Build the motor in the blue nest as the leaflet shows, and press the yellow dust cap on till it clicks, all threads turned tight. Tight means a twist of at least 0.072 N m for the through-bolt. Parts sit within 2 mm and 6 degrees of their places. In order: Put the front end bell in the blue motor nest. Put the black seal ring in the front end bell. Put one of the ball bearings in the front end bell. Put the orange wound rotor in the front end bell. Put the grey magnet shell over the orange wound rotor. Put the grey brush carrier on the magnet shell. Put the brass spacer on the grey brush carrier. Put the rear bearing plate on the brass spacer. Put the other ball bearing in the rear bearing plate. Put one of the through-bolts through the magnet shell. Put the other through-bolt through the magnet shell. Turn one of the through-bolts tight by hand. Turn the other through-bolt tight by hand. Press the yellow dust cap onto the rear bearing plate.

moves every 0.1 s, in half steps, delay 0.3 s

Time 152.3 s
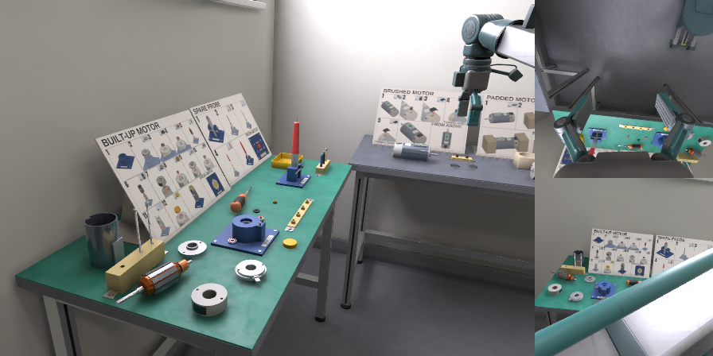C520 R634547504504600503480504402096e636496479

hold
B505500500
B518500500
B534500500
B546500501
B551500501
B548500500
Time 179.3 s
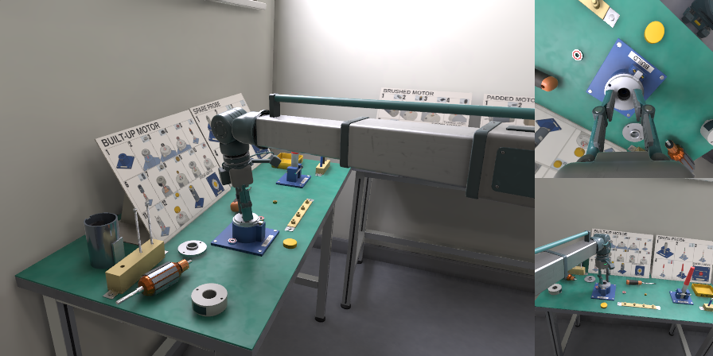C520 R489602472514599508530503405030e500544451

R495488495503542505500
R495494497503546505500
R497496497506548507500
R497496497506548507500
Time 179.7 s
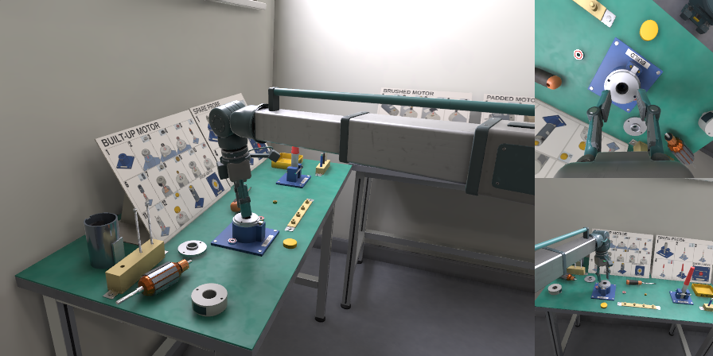C520 R488598471514599507523504403042e499540450

R497498497505548505500
R495498495503548505500
R495498495503548505500
R495498495503548505500
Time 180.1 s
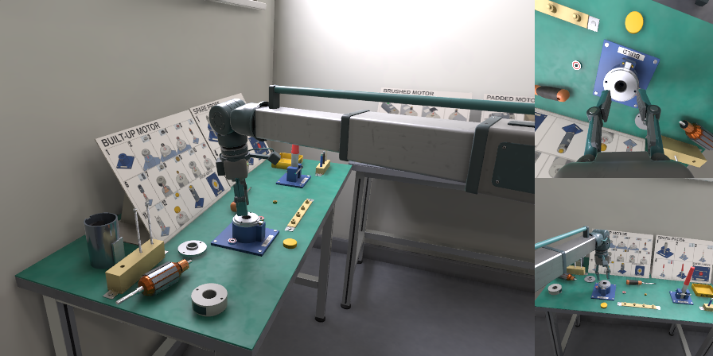C520 R487597470512599507496507400042e499539450

R497498495503548505500
R497498495503548505500
R497498495503548505500
R495498495503548505500
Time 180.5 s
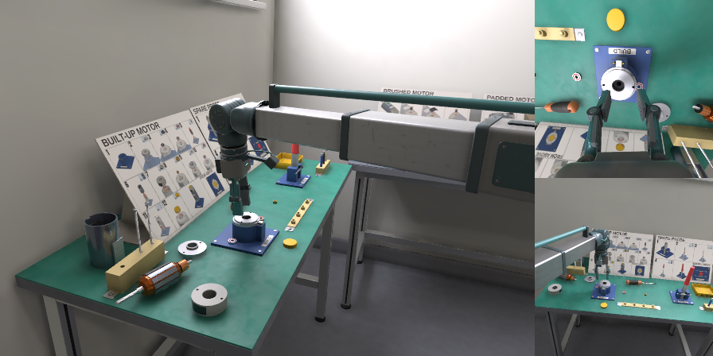C520 R486596469511599506469509405042e499539450

R495500495503548505500
R495500495503548505500
R495500495502548506500
R495500495502548506500
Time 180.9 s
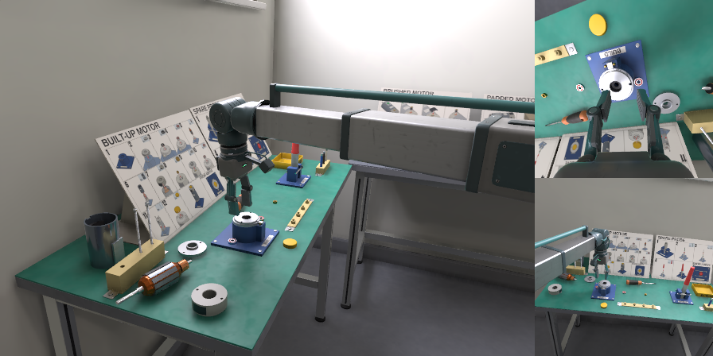C520 R486596468509599505444509418042e500538450

R495500495501548504500
R494500493503548503500
R494500493503548503500
R494500493501548504500
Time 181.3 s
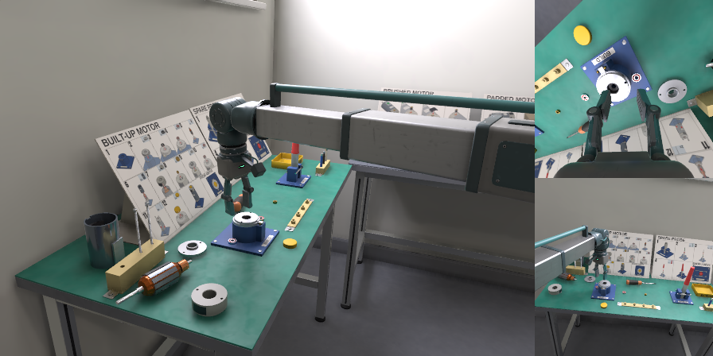C520 R485596468507600504423508436042e500538449

R497502495501548504500
R497502495501550504500
R497502495501550504500
R494502493501548504500
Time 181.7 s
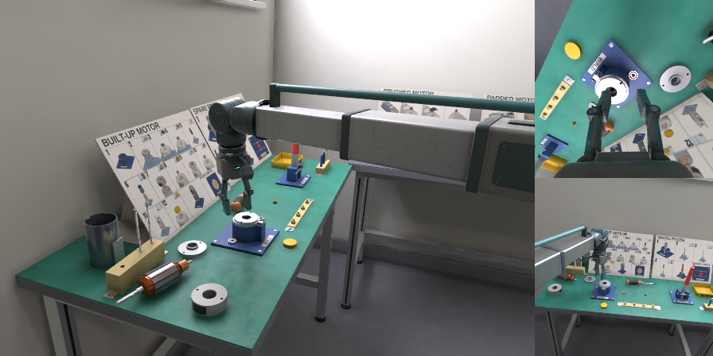C520 R484596467506600503409507460042e499538449

R495504495501548504500
R495504495501548504500
R497506495501548504500
R497506495501548504500
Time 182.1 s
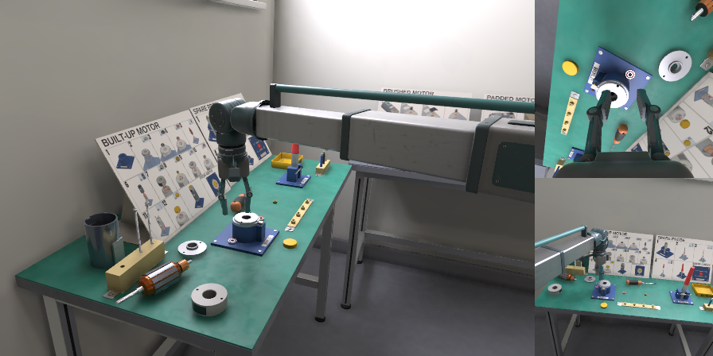C520 R483596466505600502401505487042e500539449

R497506495499548504500
R495506495499548504500
R495506497499548504500
R497506497501548502500
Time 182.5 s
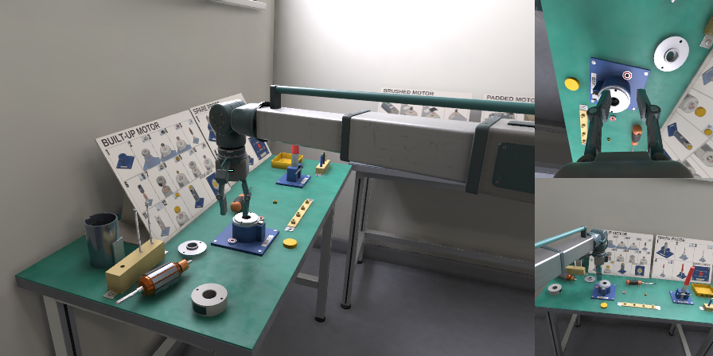C520 R482597465503600501402503518042e500539448

R497506497501550502500
R497510497499548502500
R494526493499538502500
R492542492499526502500
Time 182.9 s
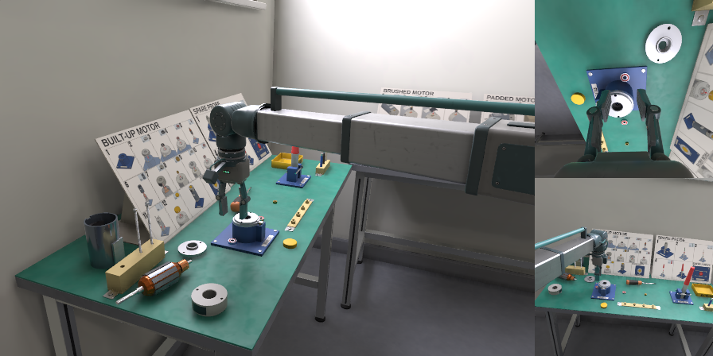C520 R482598464501600500409501541042e500540448

R492556492
R494558493500506500500
R499542496
R499522498
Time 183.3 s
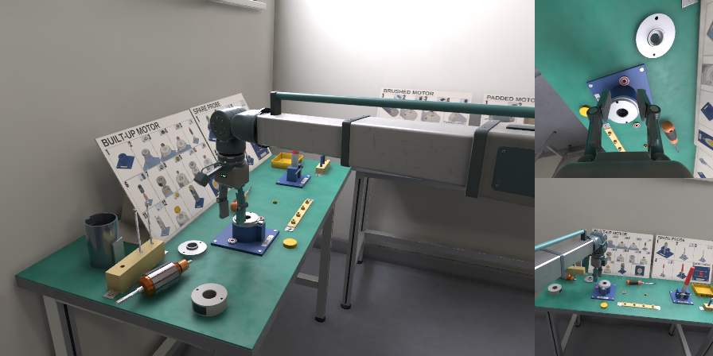C520 R481602463500600500421501561042e500543448

hold
hold
hold
hold
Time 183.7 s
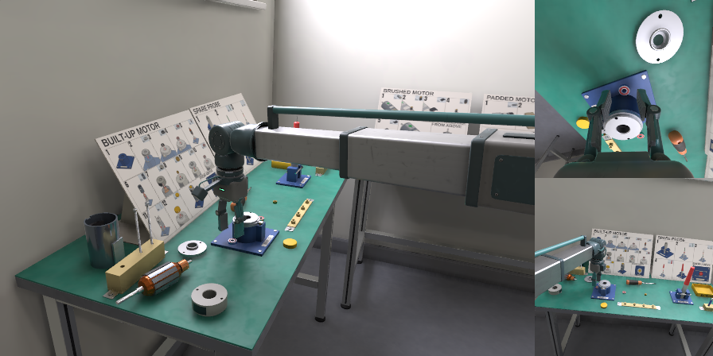C520 R480609462500600500423501563042e499550447

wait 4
R500516500
R500530500501500502500
R500538500
R500532500
R500520500
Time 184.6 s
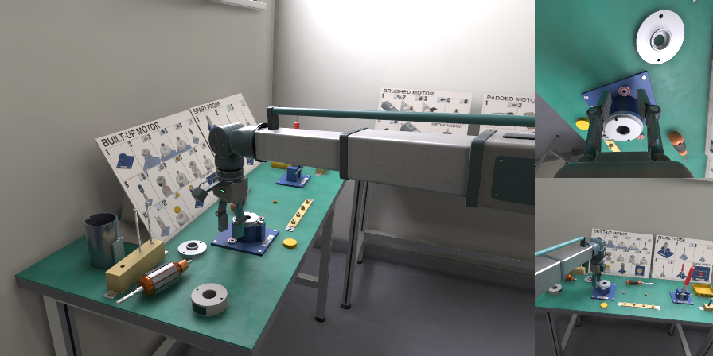C520 R480610462500600500422500563042e499550447

hold
hold
hold
R500500500500500500470
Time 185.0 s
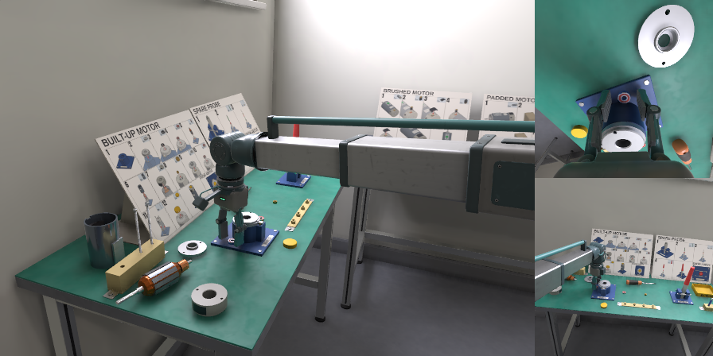C520 R480615462500600500422500563042e500555447

hold
hold
hold
hold
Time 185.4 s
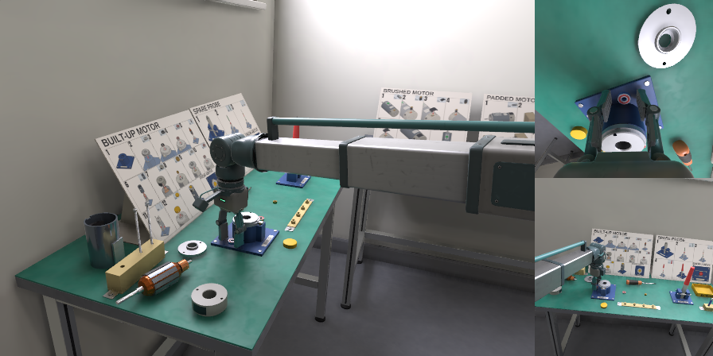C520 R480616462500600500422500563033e500555447

hold
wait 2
R497490497
R494476493
R494452493
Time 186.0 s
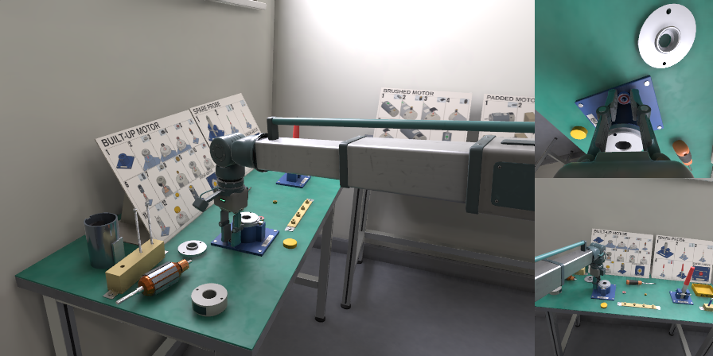C520 R480616462500600500422500563021e500555447

R497432497
R506418509500504500500
R518414520500510500500
R532434537500522500500
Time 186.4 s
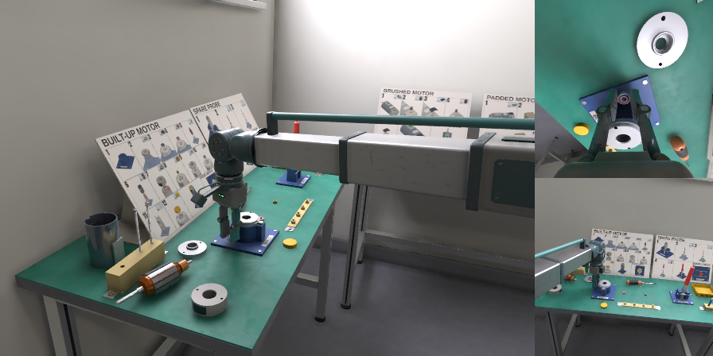C520 R479611462500600500422500563021e499553446

R544460551500532500500
R544490549500530500500
R533508539499520498500
R520514522499510498500
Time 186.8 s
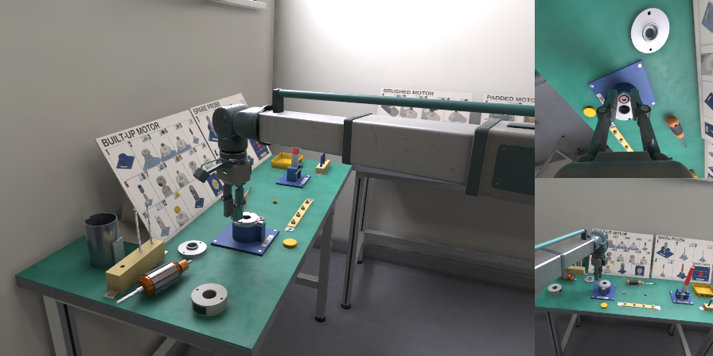C520 R483598465499600500427500569021e501541448

hold
hold
hold
hold
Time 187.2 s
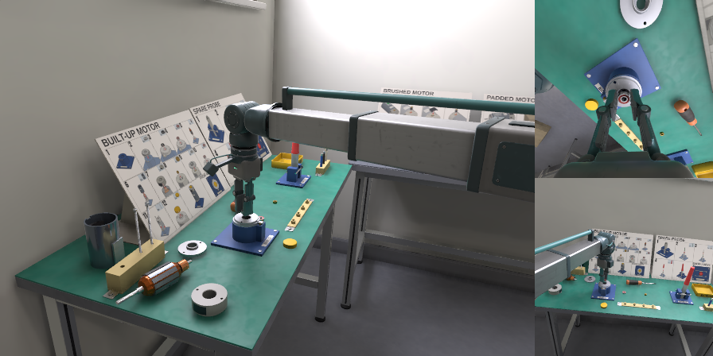C520 R488599471500600500436500577021e506541454

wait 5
R500506500
R499512498502500501500
R499514498
R499514498
R500512500500500500500
R500510500
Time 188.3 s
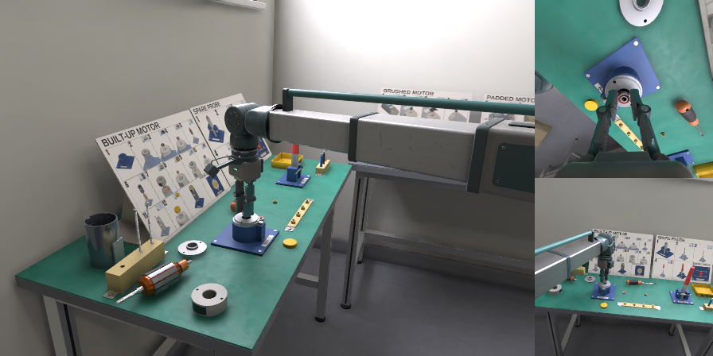C520 R488600471500600500436500577021e507542454

hold
R500504500500500500510
R500504500500500500509
hold
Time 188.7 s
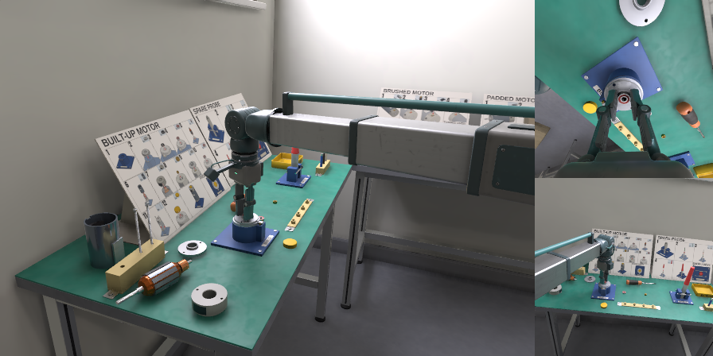C520 R488602471500600501436499577021e507544454

hold
hold
hold
hold
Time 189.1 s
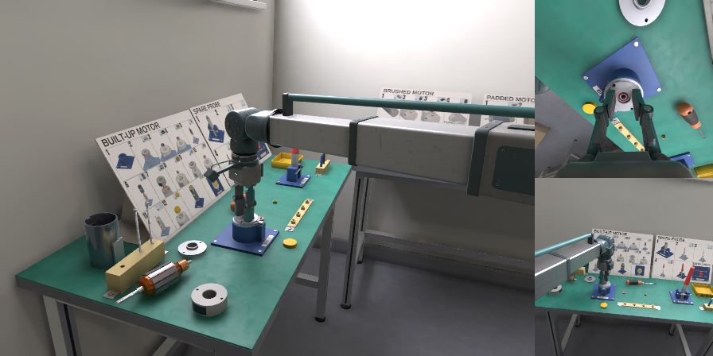C520 R488602471500600501436499577030e507544454

hold
R497488495
R490474484500500500540
R472466462497496503540
R451470438493492506540
R435482418490490509535
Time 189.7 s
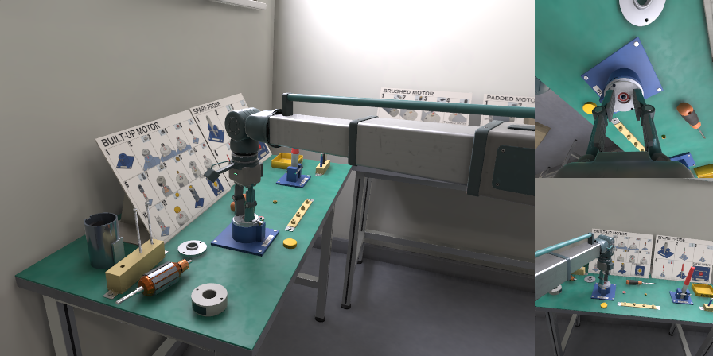C520 R488602471500600500436499577030e507544454

R427494407490488511500
R423502400488488511500
R420506399488486511500
R420506399488486511500
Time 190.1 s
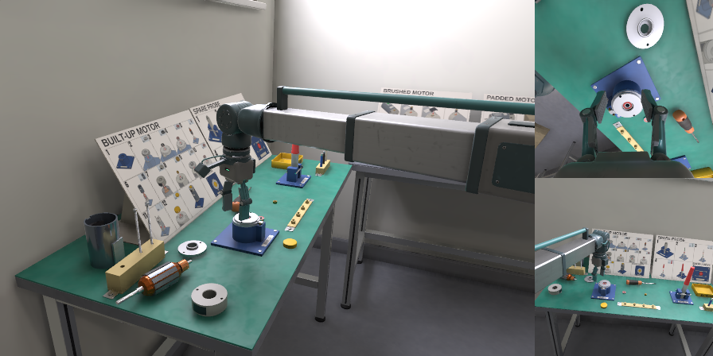C520 R480597461497600497433500574070e500539445

R420506397488486511500
R420506399488488511500
R422506398488488511500
R426510404488488511500
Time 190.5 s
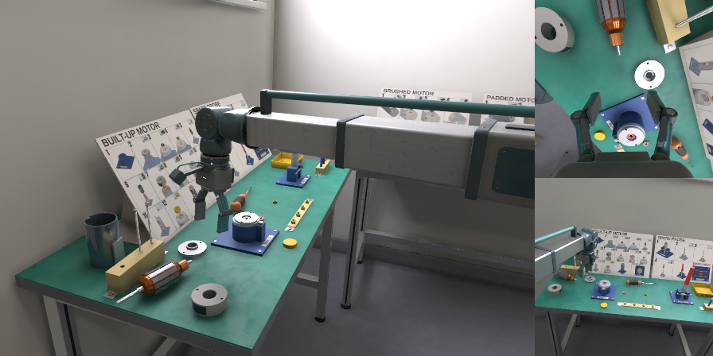C520 R469598446492599491428500569073e494540437

R432514412488488511500
R445518432492490508500
R460522450
R478518473
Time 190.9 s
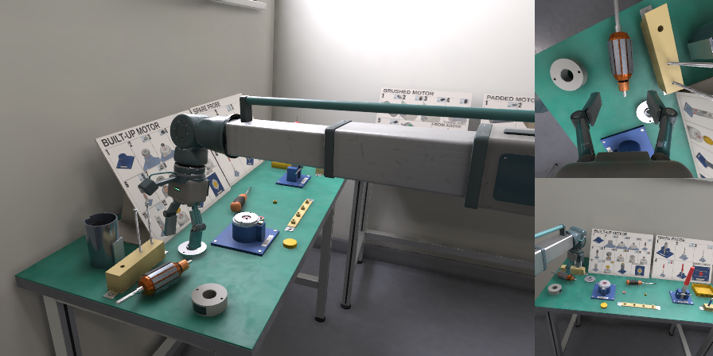C520 R454599427486598483423500563073e483543423

hold
hold
R499500498
hold
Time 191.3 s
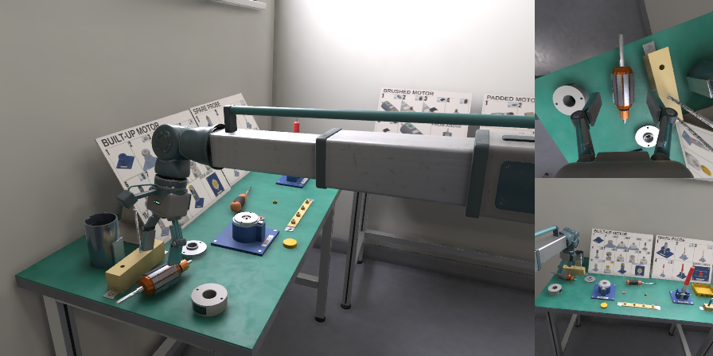C520 R448603420484597480420499561073e479546419

hold
R500512500
R500526500
R500542500
R500548500
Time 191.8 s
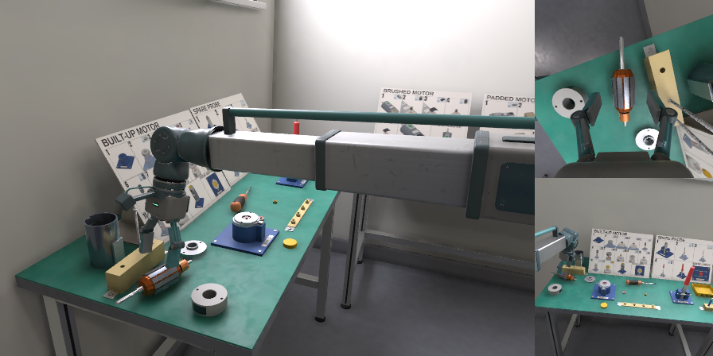C520 R448603419484597480420499561073e479546419

R500550500
R500544500
R500536500
R502528499
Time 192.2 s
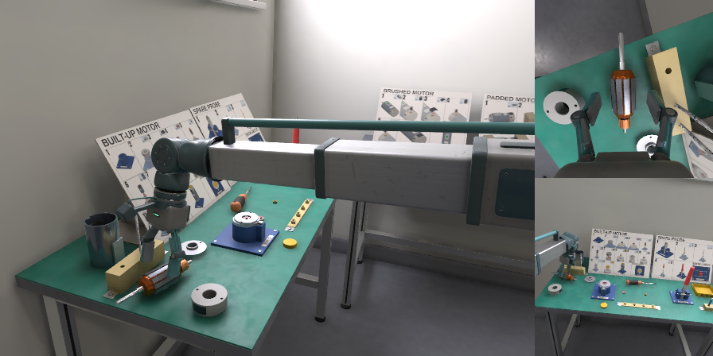C520 R448609419484597480420499561073e479551419

hold
R500508500
hold
R500500500500500500465
